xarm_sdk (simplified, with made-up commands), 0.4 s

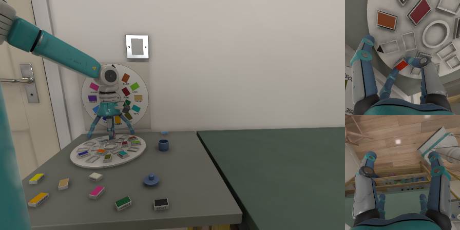R 360 -454 255, 0 0 -100, 0 100 0, 126, tips 0 -73 123, 72 0 123, 0 72 123, -72 0 123. L 339 647 24, 0 0 -100, -44 -90 0, 25, tips 0 18 123, 75 0 121, 0 -20 124, -78 0 121. Base. Head 49 15. Camera 139 70 246, 64 73 -25, 75 -66 0
right.set_servo_cartesian([360.0, -453.8, 254.9, 180.0, -0.1, -180.0])
right.set_gripper_position(850)
right.move_thumb(0.0, -72.6, 123.2)
right.move_index(72.4, 0.0, 123.3)
right.move_middle(0.0, 72.4, 123.3)
right.move_ring(-72.4, 0.0, 123.3)
left.set_servo_cartesian([338.6, 646.7, 24.1, -179.8, 0.1, -26.3])
left.set_gripper_position(168)
left.move_thumb(0.0, 18.0, 123.4)
left.move_index(75.4, 0.0, 121.2)
left.move_middle(0.0, -20.4, 124.0)
left.move_ring(-77.6, 0.0, 121.3)
base.move(0.0, 0.0, 0.0)
head.move(48.7, 14.7)

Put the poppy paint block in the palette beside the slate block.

right.set_servo_cartesian([360.0, -453.9, 254.9, 180.0, -0.1, -180.0])
left.set_servo_cartesian([338.4, 645.3, 26.6, -179.8, 0.0, -26.3])
left.set_gripper_position(349)
left.move_thumb(0.0, 36.1, 123.2)
left.move_index(85.4, 0.0, 116.2)
left.move_middle(0.0, -37.2, 122.9)
left.move_ring(-87.3, 0.0, 115.5)
